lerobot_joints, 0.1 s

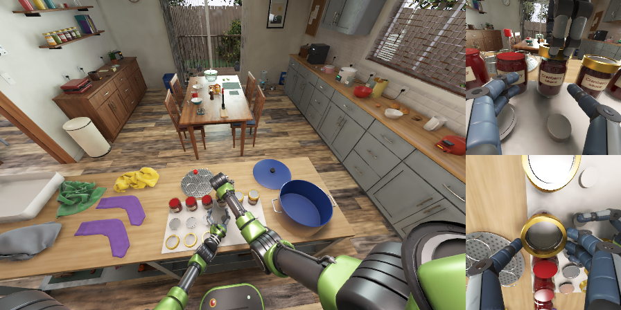R joints -26 21 73 -15 -58 -156, 609 11 992, -2 -2 -100, -99 -11 2, 64, tips 0 -40 145, 12 42 146, -12 40 147. L joints -26 -7 63 148 -33 -59, 527 31 940, 99 -5 -12, -5 -100 1, 77, tips 0 48 145, 12 -46 147, -12 -46 147. Torso joints 826. Base. Camera 113 -8 1834, 70 -8 -71, -11 -99 0
{"right_j1.pos": -26.2, "right_j2.pos": 21.0, "right_j3.pos": 72.8, "right_j4.pos": -15.5, "right_j5.pos": -57.9, "right_j6.pos": -156.2, "right_grip.pos": 51, "right_thumb_x.pos": 0.0, "right_thumb_y.pos": -40.4, "right_thumb_z.pos": 144.9, "right_index_x.pos": 11.5, "right_index_y.pos": 42.3, "right_index_z.pos": 146.5, "right_middle_x.pos": -11.5, "right_middle_y.pos": 40.1, "right_middle_z.pos": 146.5, "left_j1.pos": -25.7, "left_j2.pos": -7.0, "left_j3.pos": 62.6, "left_j4.pos": 147.6, "left_j5.pos": -33.3, "left_j6.pos": -58.9, "left_grip.pos": 61, "left_thumb_x.pos": 0.0, "left_thumb_y.pos": 47.5, "left_thumb_z.pos": 145.5, "left_index_x.pos": 11.5, "left_index_y.pos": -46.0, "left_index_z.pos": 147.0, "left_middle_x.pos": -11.5, "left_middle_y.pos": -46.2, "left_middle_z.pos": 147.1, "t1.pos": 826.1, "forward.pos": 0.0, "left.pos": 0.0, "turn_left.pos": 0.0}

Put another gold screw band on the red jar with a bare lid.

{"right_j1.pos": -26.3, "right_j2.pos": 21.1, "right_j3.pos": 71.4, "right_j4.pos": -15.9, "right_j5.pos": -56.6, "right_j6.pos": -155.4, "right_grip.pos": 39, "right_thumb_x.pos": 0.0, "right_thumb_y.pos": -31.4, "right_thumb_z.pos": 143.9, "right_index_x.pos": 11.5, "right_index_y.pos": 32.9, "right_index_z.pos": 145.6, "right_middle_x.pos": -11.5, "right_middle_y.pos": 34.5, "right_middle_z.pos": 146.3, "left_j1.pos": -29.4, "left_j2.pos": 4.1, "left_j3.pos": 47.0, "left_j4.pos": 163.2, "left_j5.pos": -34.3, "left_j6.pos": -72.1, "left_grip.pos": 61, "left_thumb_x.pos": 0.0, "left_thumb_y.pos": 48.0, "left_thumb_z.pos": 145.3, "left_index_x.pos": 11.5, "left_index_y.pos": -45.7, "left_index_z.pos": 147.0, "left_middle_x.pos": -11.5, "left_middle_y.pos": -45.9, "left_middle_z.pos": 147.1, "t1.pos": 826.1, "forward.pos": 0.0, "left.pos": 0.0, "turn_left.pos": 0.0}
